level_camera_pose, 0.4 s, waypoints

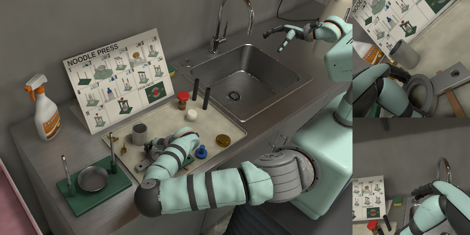R 410 652 1065, -76 60 -26, -35 -3 94, 81, tips 13 -10 103, 18 89 104, 3 90 105. L 10 970 760, -5 100 3, 83 6 -55, 74, tips 13 3 104, 18 -83 105, 3 -83 105. Base. Camera 996, 6 71 70, 100 -8 0
R602663516424560474465497594081t500500500i500500500m500500500 L503743440495600503583506445074t500500500i500500500m500500500 B500500500

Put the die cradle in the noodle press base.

L503738440495600503583506445059t501477501i499516501m501509500
